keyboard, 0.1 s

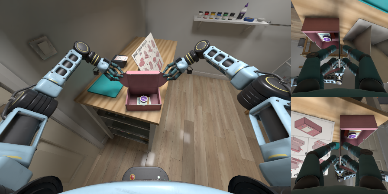R 130 376 486, -71 71 0, 2 1 -100, 15, tips 19 -16 131, 19 15 131, -19 16 131, -19 -16 131. L -158 375 481, 71 71 2, -2 -1 100, 14, tips 18 15 132, 19 -15 131, -19 -15 131, -19 15 131. Base. Head 0 50. Camera 548, 0 77 64, 100 0 0

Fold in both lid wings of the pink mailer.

R> a1 x6 L> d1 f1 x6 thumb 0 -2 -1 index 0 4 -2 middle 0 4 -2 ring 0 -4 -2
